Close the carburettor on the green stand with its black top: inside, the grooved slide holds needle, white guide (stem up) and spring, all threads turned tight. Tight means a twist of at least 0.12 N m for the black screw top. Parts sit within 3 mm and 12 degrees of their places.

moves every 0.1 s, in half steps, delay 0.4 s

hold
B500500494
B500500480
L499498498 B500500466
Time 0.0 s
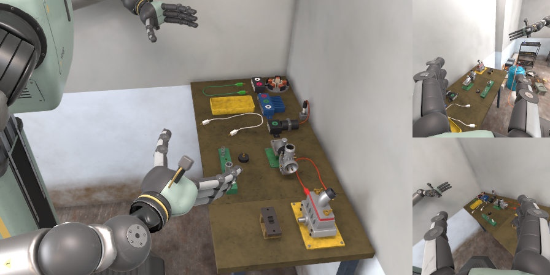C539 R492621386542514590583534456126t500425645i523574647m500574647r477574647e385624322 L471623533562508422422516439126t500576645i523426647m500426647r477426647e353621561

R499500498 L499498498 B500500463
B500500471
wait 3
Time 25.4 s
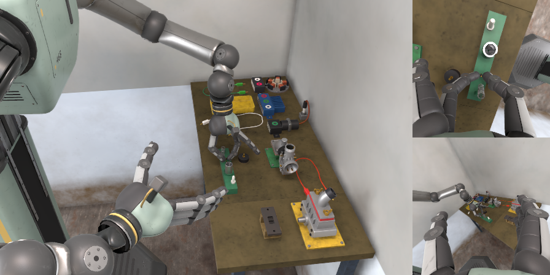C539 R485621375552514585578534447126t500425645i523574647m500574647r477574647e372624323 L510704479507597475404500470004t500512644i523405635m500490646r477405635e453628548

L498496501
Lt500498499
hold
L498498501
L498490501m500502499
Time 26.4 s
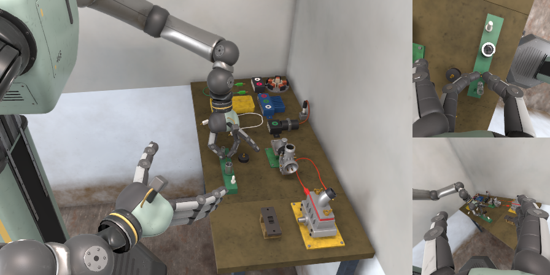C539 R485621375552514585578534447126t500425645i523574647m500574647r477574647e372624323 L510701479507597475404500470003t500511644i523405635m500490646r477405635e455624549

L502458463e544454486
L505486443e545476465
L505500449
L503500467
L500500487
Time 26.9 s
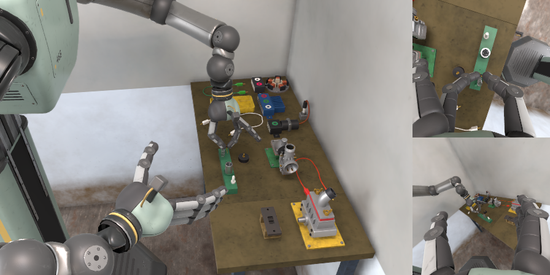C539 R485621375552514585578534447126t500425645i523574647m500574647r477574647e372624323 L510689477508597475405500470003t500511644i523405635m500490646r477405635e461614553

hold
hold
hold
L498500501499500503500
L500502500496500508500
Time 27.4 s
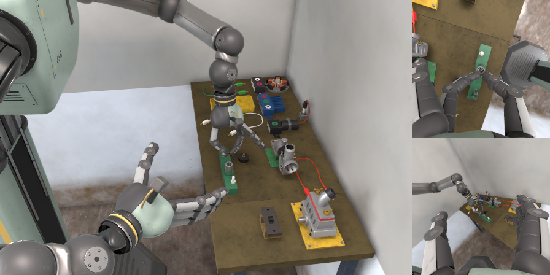C539 R485621375552514585578534447126t500425645i523574647m500574647r477574647e372624323 L512688467508597475405500470003t500511644i523405635m500490646r477405635e468611546

L501502502491500512500
L503504503490500514500
L501504504492500513500
L501502502495500508500
hold
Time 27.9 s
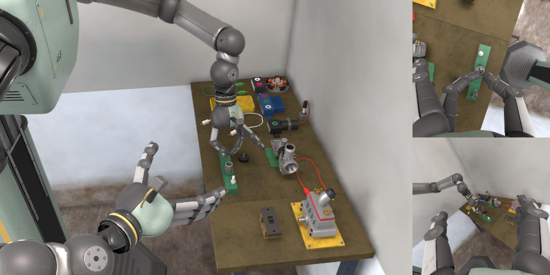C539 R485621375552514585578534447126t500425645i523574647m500574647r477574647e372624323 L512688466505596474405497470003t500511644i523405635m500490646r477405635e468611545

L498498501498500501500
hold
hold
L497506503
L497514503
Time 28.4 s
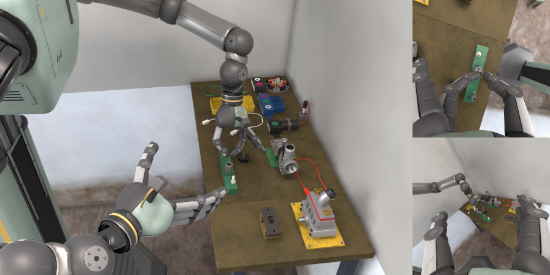C539 R485621375552514585578534447126t500425645i523574647m500574647r477574647e372624323 L512689467496595468405487470003t500511644i523405635m500490646r477405635e469612545

L497520503501500502500
L498520501
L498522501
L498520501m500502500
L498512501t500499500m500501500
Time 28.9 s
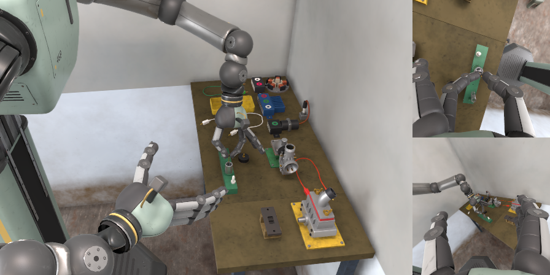C539 R485621375552514585578534447126t500425645i523574647m500574647r477574647e372624323 L512691467496595468405486470003t500511644i523405635m500490646r477405635e468613544

Lt500501500m500499500
hold
Lt500501500m500499500
Lt500502500m500499500
Lt500502500m500498500
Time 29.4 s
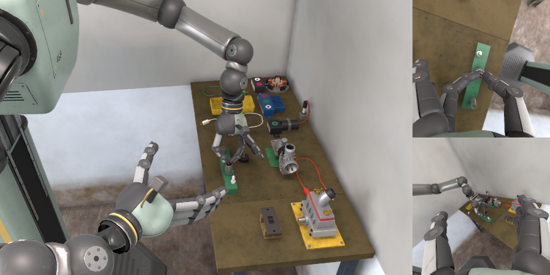C539 R485621375552514585578534447126t500425645i523574647m500574647r477574647e372624323 L512696467495595468406485470003t500511644i523405635m500490646r477405635e468614543

hold
hold
Lt500501500
hold
hold
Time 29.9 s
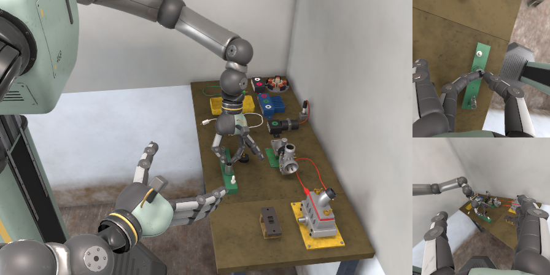C539 R485621375552514585578534447126t500425645i523574647m500574647r477574647e372624323 L512696467495595468406485470007t500513645i523405635m500488646r477405635e468614543

L498492501499498496500t500503500m500497500
L497488499495496493500t500504500i500496497m500495500r500496497
L498490494488492490500t500504500i500495496m500496500r500495496
L498496488482486485500i500495496r500495496
L497500486480482480500i500496497r500496497
L499500485477482478500t500501500
L497500486477482478500i500499499r500499499
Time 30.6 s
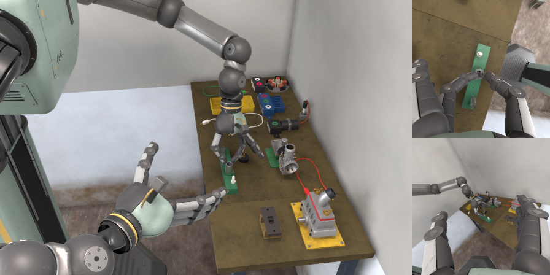C539 R485621375552514585578534447126t500425645i523574647m500574647r477574647e372624323 L512695467498594467406488469013t500516645i523404634m500485646r477404634e467615545

L499500485477480477500
L498500484477480477500i500498498r500498498e441520532
L498500484477480478500
L497500486477482478500
L498500488480484480500
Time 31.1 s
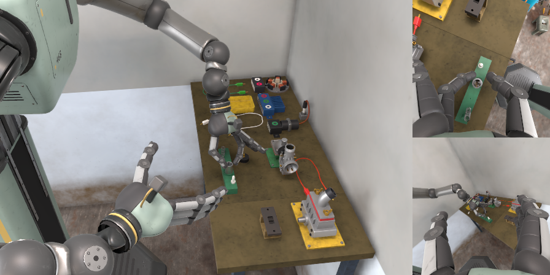C539 R485621375551514585578534447126t500425645i523574647m500574647r477574647e372624323 L512695462520585452410497457018t500519645i523399631m500483646r477399631e453621555

L499500492486488486500
L501502496491492493500i500497497r500497497
L499502498494496496500
hold
hold
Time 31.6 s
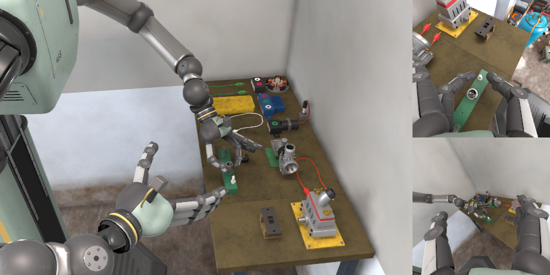C539 R485621375552514585578534447126t500425645i523574647m500574647r477574647e373624323 L513695458544569442418504442018t500519645i523399631m500483646r477399631e439627560

hold
L501506502
L503514503
L503520503
L503520503
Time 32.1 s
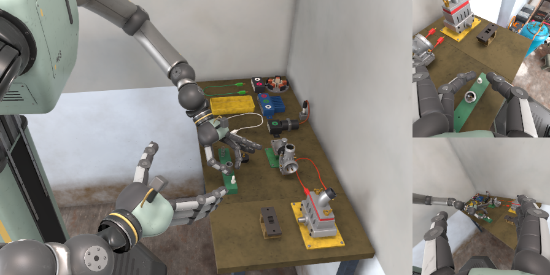C539 R485621375552514585578534447126t500425645i523574647m500574647r477574647e373624323 L513696457549564441421505439018t500519645i523399631m500483646r477399631e436629560

L501520502
L500518500
L498514501
L498510501
L498506501
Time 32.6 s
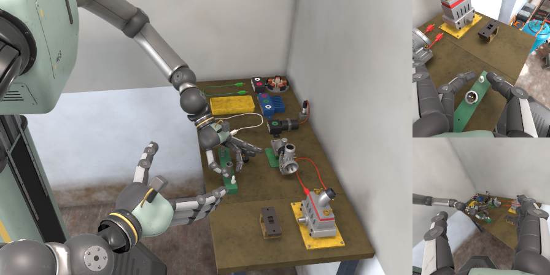C539 R485621375552514585578534447126t500425645i523574647m500574647r477574647e373624323 L514701458549564441421505439018t500519645i523399631m500483646r477399631e436630559

hold
hold
Lt500499500i500498498m500501500r500498498
Lt500495500m500504500
hold
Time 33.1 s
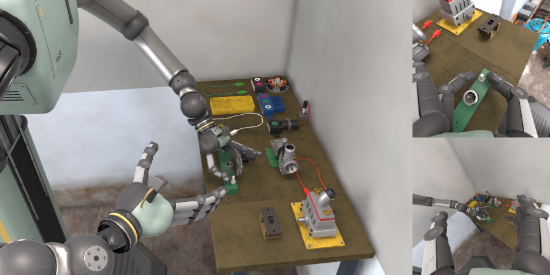C539 R485621375552514585578534447126t500425645i523574647m500574647r477574647e373624323 L514703457549564441421505439018t500519645i523399631m500483646r477399631e436631558

Lt500495500m500504500
Lt500495500m500504500
Lt500495500m500504500
Lt500495500m500504500
Lt500499499m500501499
Lt500497498i500500499m500507497r500500499
Li500502502r500502502
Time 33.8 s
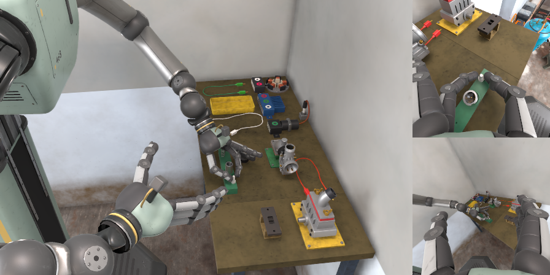C539 R485621375552514585578534447126t500425645i523574647m500574647r477574647e373624323 L514703457549564441421505439008t500513645i523400632m500488646r477400632e436631558

Lt500496499i500503503r500503503
Lt500496499i500503502r500503502
hold
Li500503502r500503502
Li500505503r500505503
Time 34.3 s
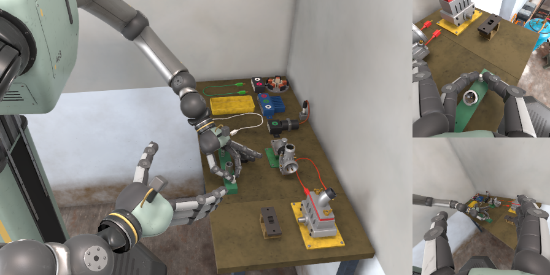C539 R485621375552514585578534447126t500425645i523574647m500574647r477574647e373624323 L514703457549564441421505439004t500511645i523402634m500489646r477402634e436631558

L499498503
L499490503i500505503r500505503
L498482501
L498476501
L499472503
L498462501i500502501r500502501
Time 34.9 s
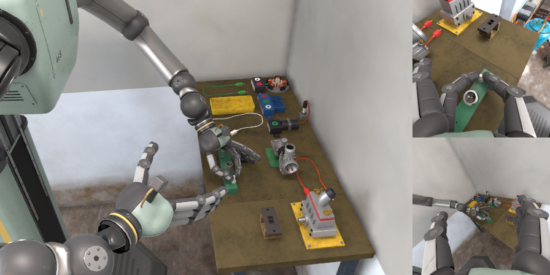C539 R485621375552514585578534447126t500425645i523574647m500574647r477574647e373624323 L514703458549564441421505439004t500511645i523410639m500489646r477410639e436631558

L498458501
L498462501e509484512
L498474501e507486508
L498488501
hold
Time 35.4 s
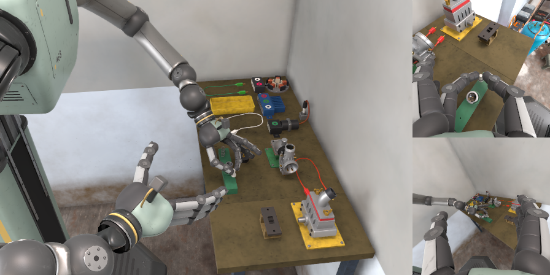C539 R485621375552514585578534447126t500425645i523574647m500574647r477574647e373624323 L514694457549564441421505439004t500511645i523413640m500489646r477413640e436629560

hold
L496498512
L494498524
L488498538
L485500548
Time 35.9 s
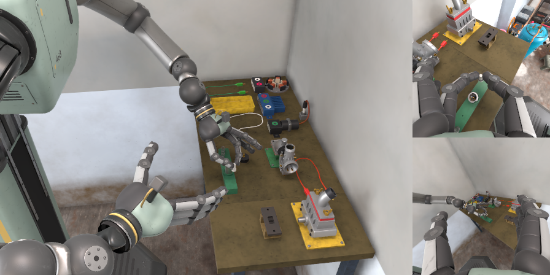C539 R485621375552514585578534447126t500425645i523574647m500574647r477574647e373624323 L514691457549564441421505439004t500511645i523414641m500489646r477414641e437627562

L486506539
L492512520499500498500
L496516508
L499518503
L498518501
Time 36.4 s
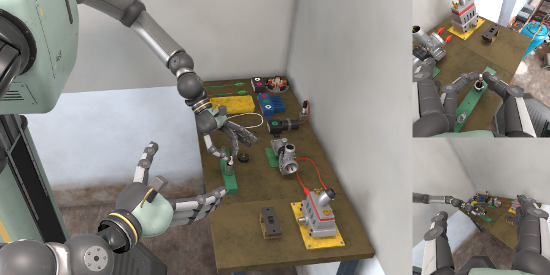C539 R485621375552514585578534447126t500425645i523574647m500574647r477574647e373624323 L511691467549564441421505439004t500511645i523414641m500489646r477414641e432623567

L498518501t500497499m500504499
L498510501t500499500m500501500
Lt500501500m500500499
L498500501m500500499
Lt500501500m500499500
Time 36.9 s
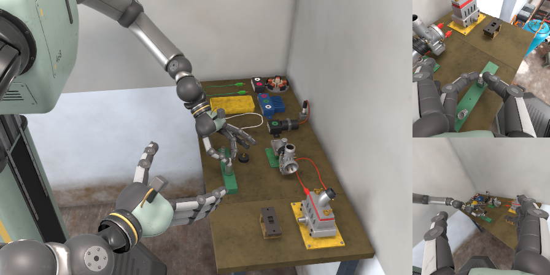C539 R485621375552514585578534447126t500425645i523574647m500574647r477574647e373624323 L511696468549564441421505439004t500511645i523414641m500489646r477414641e431624567

Lt500501500m500499500
Lt500502500m500498500
hold
Lt500503500i500493496m500499500r500493496
Li500489493r500489493
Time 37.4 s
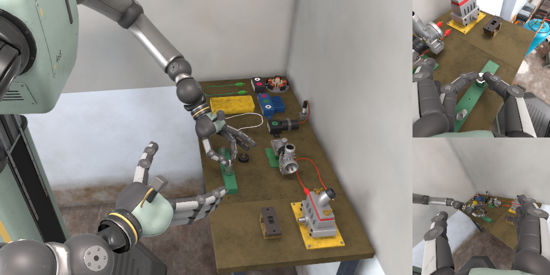C539 R485621375552514585578534447126t500425645i523574647m500574647r477574647e373624323 L511697467549564441421505439007t500512645i523414641m500488646r477414641e431625566

Li500488492r500488492
Li500491493r500491493
hold
Li500497498r500497498
Li500497497r500497497
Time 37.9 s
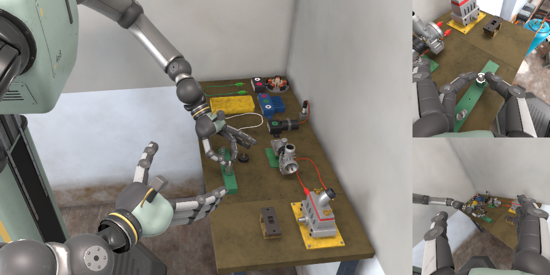C539 R485621375552514585578534447126t500425645i523574647m500574647r477574647e373624323 L511697467549564441421505439012t500516645i523404634m500486646r477404634e431625566

L498496501t500502500i500498498m500498501r500498498
L498488501t500505500m500494501
L498478507
L493478532t500504500m500496500
L487486558503500501500e486460537
L484494574
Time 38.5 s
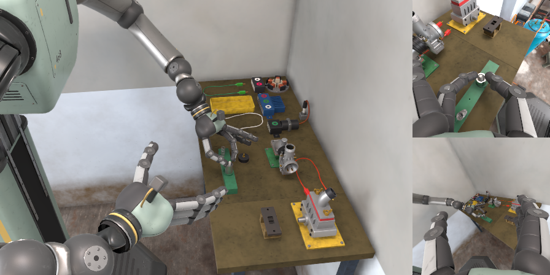C539 R485621375552514585578534447126t500425645i523574647m500574647r477574647e373624323 L511697467549564441421505439013t500516645i523398630m500486646r477398630e431625566

L486496573
L490500555501502502500
L493502534
L497502514500500500500
hold
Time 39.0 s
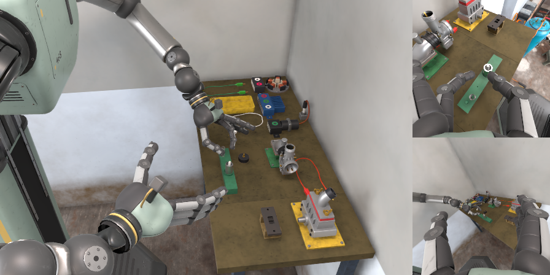C539 R485621375552514585578534447126t500425645i523574647m500574647r477574647e373625323 L509693480549565442421506439023t500521645i523398629m500480647r477398629e426615575

hold
hold
L496508501
L496518501
L496520499
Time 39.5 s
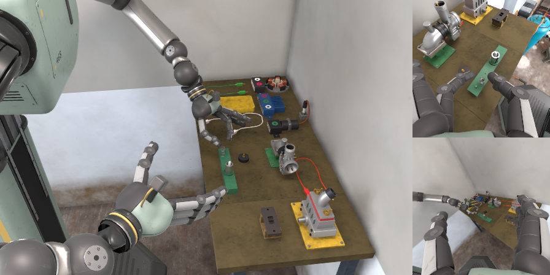C539 R485621375552514585578534447126t500425645i523574647m500574647r477574647e373625323 L508693487549565442421505439023t500521645i523398629m500480647r477398629e424613577

L496518499
L498520501
L497520499
L497516499
L498512501
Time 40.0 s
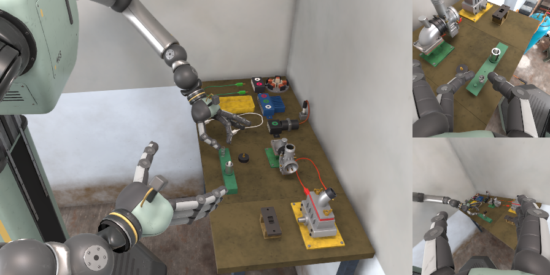C539 R485621375552514585578534447126t500425645i523574647m500574647r477574647e373625323 L507697487549565442421505439023t500521645i523398629m500480647r477398629e424614576

L498506501
L498502501
hold
Lt500497500m500502500
Lt500494500m500506500
